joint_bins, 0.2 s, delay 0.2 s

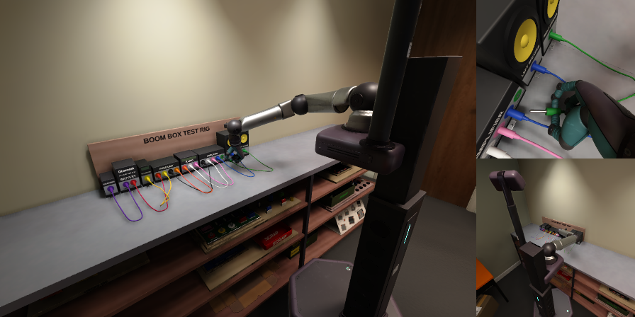R joints 11 100 77 73 64 -78 -11, 634 229 31, 34 44 -83, 1 -88 -47, 0, tips 17 35 105, 26 56 107, 6 45 62, -10 44 55, -22 42 50. Torso joints 807. Base. Camera -317 828 515, 76 -53 -38, -58 -81 -3

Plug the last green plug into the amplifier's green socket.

126 129 130 120 132 127 126 0 128 128 128 128 128 128 128 128 128 128 128 128 128 128 128 128 128 128 128
